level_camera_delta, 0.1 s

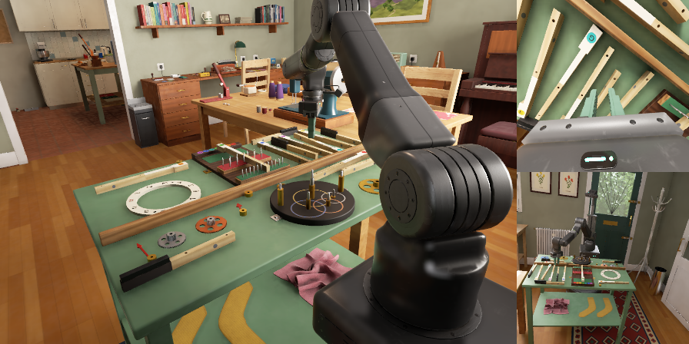R 173 330 1090, 0 100 0, -27 0 -96, 20. Base. Camera 410, -2 39 92, 100 4 0

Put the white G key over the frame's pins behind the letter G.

R530500518500541500500 B500500500
